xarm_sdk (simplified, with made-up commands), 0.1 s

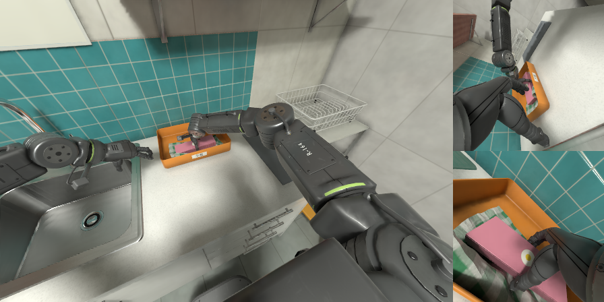R 699 -109 34, 0 0 -100, 100 -1 0, 71, tips 13 -3 105, 20 81 106, 5 81 105, -8 34 49, -18 34 44. L 556 117 153, 36 -3 -93, -16 98 -9, 81, tips 12 10 103, 20 -89 104, 6 -89 105, -8 -34 56, -18 -33 50. Base. Camera 130 -31 539, 65 -28 -70, -39 -92 0
right.set_servo_cartesian([699.0, -109.0, 33.8, -179.9, 0.1, 89.2])
right.set_gripper_position(750)
right.move_thumb(12.8, -2.6, 104.5)
right.move_index(20.3, 81.4, 105.5)
right.move_middle(5.3, 80.9, 105.2)
right.move_ring(-8.1, 33.9, 48.5)
right.move_little(-18.5, 34.4, 44.3)
left.set_servo_cartesian([555.6, 117.1, 153.0, -174.3, 20.2, -169.0])
left.set_gripper_position(850)
left.move_thumb(12.5, 10.4, 103.0)
left.move_index(19.9, -89.0, 104.2)
left.move_middle(5.6, -89.2, 104.8)
left.move_ring(-8.2, -33.9, 55.6)
left.move_little(-17.9, -32.8, 50.0)
base.move(0.0, 0.0, 0.0)

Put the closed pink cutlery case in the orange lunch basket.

right.set_servo_cartesian([699.1, -108.9, 34.0, -179.9, 0.1, 89.2])
right.set_gripper_position(769)
right.move_thumb(12.8, -3.5, 104.5)
right.move_index(20.2, 82.3, 105.5)
right.move_middle(5.2, 82.2, 105.2)
right.move_ring(-8.1, 33.5, 52.7)
right.move_little(-17.5, 32.4, 47.3)
left.set_servo_cartesian([555.5, 117.1, 153.1, -174.4, 20.2, -169.0])
left.move_thumb(12.5, 10.5, 103.0)
left.move_index(19.9, -88.9, 104.3)
left.move_middle(5.6, -89.3, 104.8)
left.move_ring(-8.2, -34.0, 55.3)
left.move_little(-17.9, -32.7, 49.9)
